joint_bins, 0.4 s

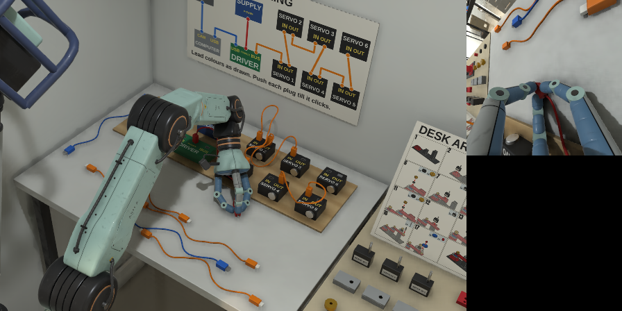R joints -5 31 79 -29 95 -34, 446 -76 5, -51 -52 -69, 46 52 -73, 17, tips 0 -23 147, 12 -6 143, -12 -7 142. Torso joints 56. Base. Camera -564 -673 1152, 66 40 -64, 56 -83 5

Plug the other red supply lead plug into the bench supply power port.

128 124 126 128 133 125 43 128 128 128 128 128 128 128 128 128 128 128 128 128
